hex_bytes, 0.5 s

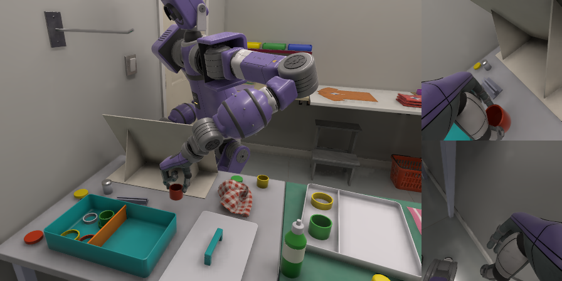R -224 704 1272, 40 92 4, -91 40 -8, 30, tips 15 24 124, 21 69 126, 4 69 125, -12 70 122. L -96 472 726, 0 100 0, 95 0 -33, 22, tips 15 -20 124, 15 -72 125, 7 -44 64, -10 -42 57. Base. Camera 1388, 1 40 92, 100 -2 0

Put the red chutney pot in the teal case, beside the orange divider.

800800800800800800AFF80080080080080080080080080080080080046C53176F7F97F93B2EC58008008008008008008007F37F97FF7F07ED800800800
